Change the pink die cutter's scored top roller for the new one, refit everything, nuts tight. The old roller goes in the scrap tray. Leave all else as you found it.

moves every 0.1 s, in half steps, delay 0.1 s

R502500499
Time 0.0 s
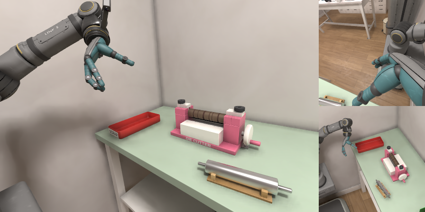C517 R476507336573564476440542432081t513490603i518589604m503590605e394506340

B504498500
B514492500
B528484500
B540477499
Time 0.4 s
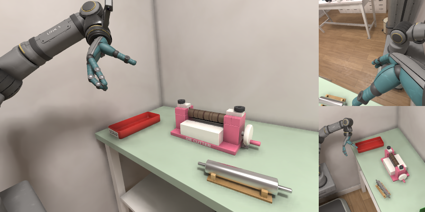C517 R481507338573564476441542432081t513490603i518589604m503590605e400506343

B547472499
B550471499
B548472500
B541476500
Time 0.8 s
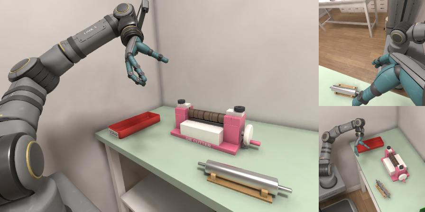C517 R503507347573564476440542432081t513490603i518589604m503590605e421506352

B530482500
B516491499
hold
hold
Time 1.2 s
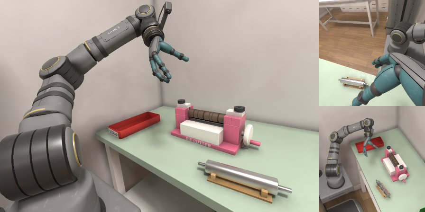C517 R513507350573564475440542432081t513490603i518589604m503590605e430506355

hold
hold
hold
R502498499
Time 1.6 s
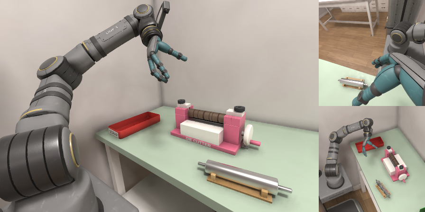C517 R512507350573564475440542432081t513490603i518589604m503590605e430506355

R498488501502494499500
R494472502504486499500
R488450502506476498500e477468470
R483428499508466497500e472452454
R481410494509456497500e468440437
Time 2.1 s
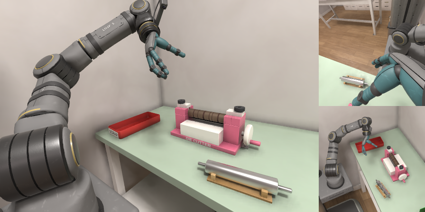C517 R510502351575564483447544428081t513490603i518589604m503590605e427502351

R482396485510448499500e470432422
R489388472510442499500e477426404
R501386458510438499500e489422390
R520394445509434501500e506422380
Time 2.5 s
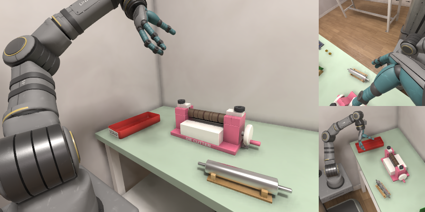C517 R507484349577563511471549418081t513490603i518589604m503590605e423489336

R546408434507432502500e530426374
R575432433502432506500e556432376
R604462438497434509500e582442384
R630496453489434512500e606454401
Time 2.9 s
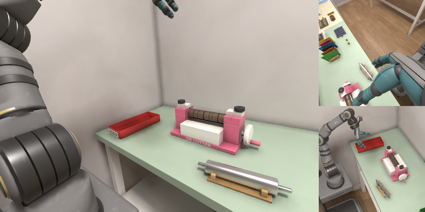C517 R514469339565564542504552415081t513490603i518589604m503590605e430477315

R647534474482436515500e625470425
R656570501472436518500e636486453
R656600530464436518500e640502483
R646624559457436516500e637516513
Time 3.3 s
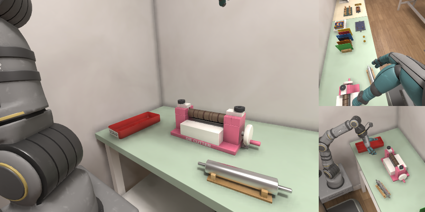C517 R537475335539575554531544416081t513490603i518589604m503590605e453474305

R628640582452436514500e624530537
R606648596448438513500e609540556
R581648604444440510500e591546571
R560642604446442508500e572548577
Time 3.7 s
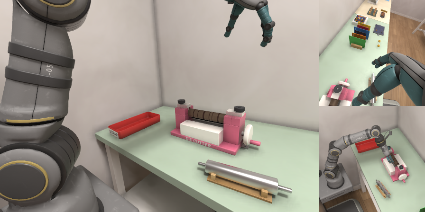C517 R558499347513591540558525423081t513490603i518589604m503590605e473480313

R540628601449446504500e551548576
R525610589454452503500e536544570
R515590575460460501500e523540562
R507570559468470500500
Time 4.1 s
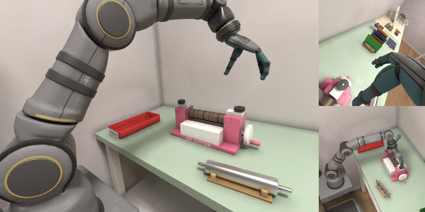C517 R565520363501599513580507440081t513490603i518589604m503590605e481488325

R503548541478478499500
R501528523487488500500
hold
hold
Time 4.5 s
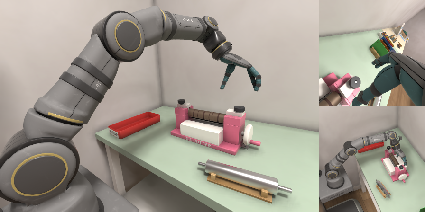C517 R565529369500600500586500450081t513490603i518589604m503590605e482491329

hold
hold
R503530497t500505501i500495501m500495500
R506562494t500510501i500490501m500489500
R509584491t500511501i500488501m500488500
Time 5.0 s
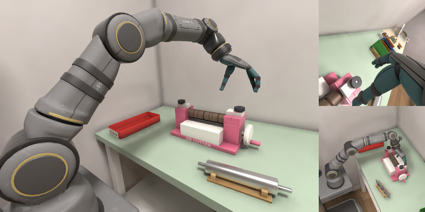C517 R565531369500600500587500450081t513492604i518586605m503587605e482491329

R508584491t500513500i500488500m500488500
R506562492t500512500i500489500m500488500
R503538495t500511500i500489500m500488500
R501516497t500513500i500489500m500488500
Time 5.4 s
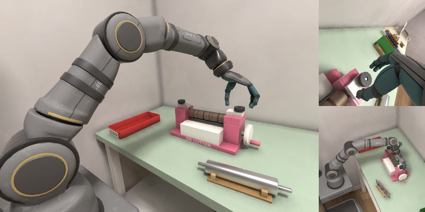C517 R566544368500600500587500450051t513507605i518571606m503572605e482491329

R502506499t500512500i500488500m500488500
Rt500510500i500487500m500488500
Rt500510500i500494500m500492500
Rt500502499i500496499m500499499
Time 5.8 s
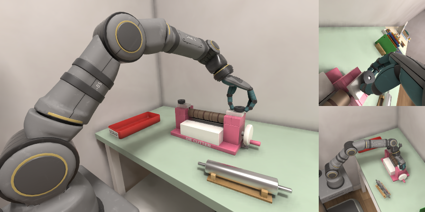C517 R567545368500600500586500450029t513518605i518559606m503559606e482491329

R498500501500494500500t501512497i499492497m500498498
R498500501500462500500t502520493i499486495m500494497
R498500501500424500500t502522493i499484495m500493497
R497498499502396499500t502522493i500483495m501491497
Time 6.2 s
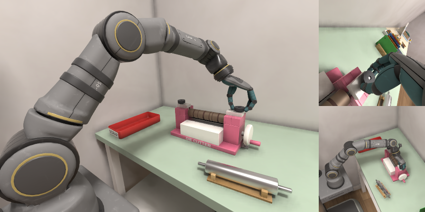C517 R567546368500600500591500460027t513520604i518559605m503559605e480488326

R497498499502386499500
R497498499500384500500i499483495m501492498
R500498500500388500500t501521493
R500498500502420499500
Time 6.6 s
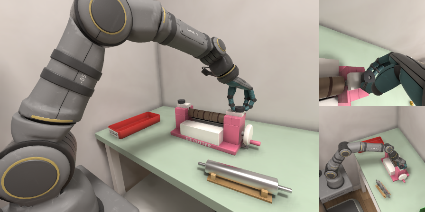C517 R566546368499600499597501523026t514520604i518559605m503559605e479483314

R500498500502456499500
R500498500
hold
hold
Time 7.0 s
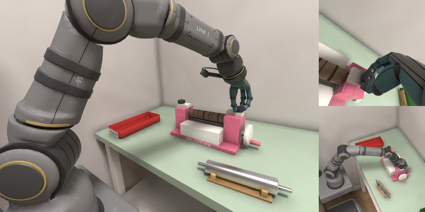C517 R566546368500600500587500549026t514520604i518559605m503558605e481483311

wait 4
R500496500
hold
Rt500522493
hold
hold
R469496508t500511498i500491498m500496499
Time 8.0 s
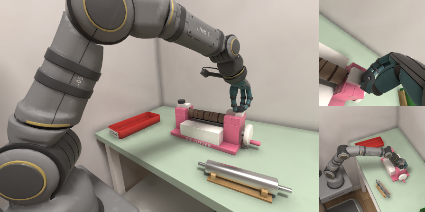C517 R566545368500600500587500549026t513520604i518558605m503558605e481483311

R439496514t501500500i500500501m500499500
R420496506t501498500i500501500m500500499
R418498483t501494500m501494498
R448500450t500495500i500503499m500489497
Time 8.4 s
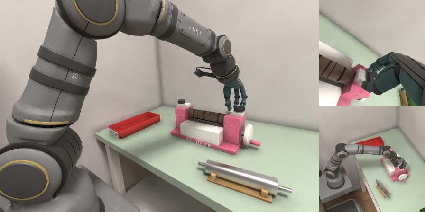C517 R558545370500600500587499549033t513521604i518559606m504573607e473479310

R484498425t500496500i500504499m499493498
R522500427t500493501i500506500m500503500
R547500440m500505500
R563502473
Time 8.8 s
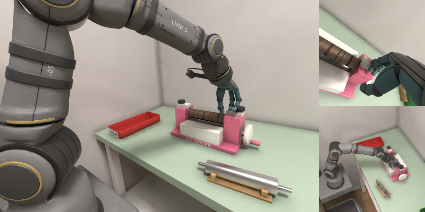C517 R555545359500600500587500549037t513514604i518564605m503564605e469477306

R561500505t500499500
R541500541i500501500
R513500565
R480498572
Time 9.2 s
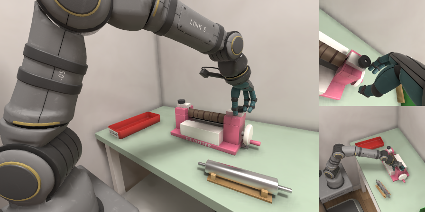C517 R564545360499600500587501548041t513512605i517565605m503567605e477481308

R448498570i501501500
R431500540
R429500501i502492500m501492500
R452500457i501497500m501485499
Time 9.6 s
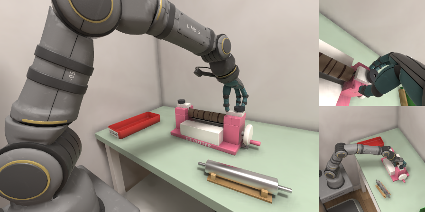C517 R558545370500600500587500549048t513512605i517568605m504579606e472479310

R482498428m499483499
R520498422i500501500m499488498
R546500436m499496499
R560502472m499502500
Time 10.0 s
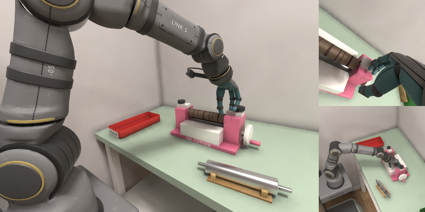C517 R555544359500600500587500549039t513512605i518566605m504562604e469477307

R561500505m499505501
R541500541m500505501
R513500565
R480500572
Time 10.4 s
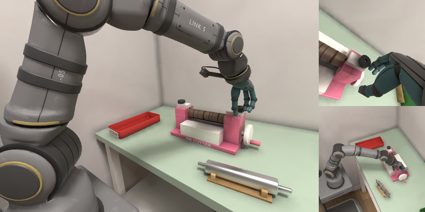C517 R564544360499600500587501549041t513512605i517566605m503566605e476481309

R448498570i501501500
R431500540i502493500
R428500499i501492500m501492499
R452500457i501497500m501485499
